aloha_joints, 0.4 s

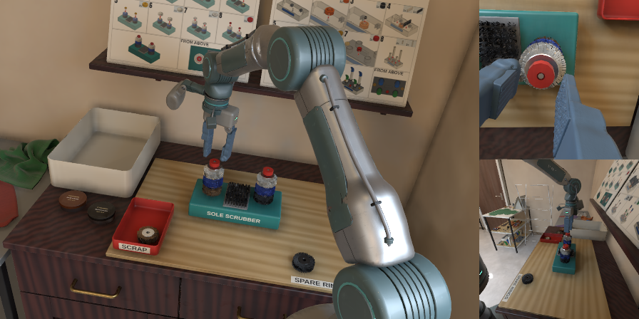R joints -25 47 73 2 58 45, 647 296 198, 2 4 -100, 36 93 5, 38. Torso joints 330. Camera -409 270 855, 84 -5 -54, 1 -99 11
[-0.436, 0.826, 1.268, 0.036, 1.005, 0.783, 0.42, 0.330]

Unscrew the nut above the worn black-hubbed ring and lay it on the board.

[-0.435, 0.828, 1.279, 0.037, 0.991, 0.780, 0.42, 0.329]
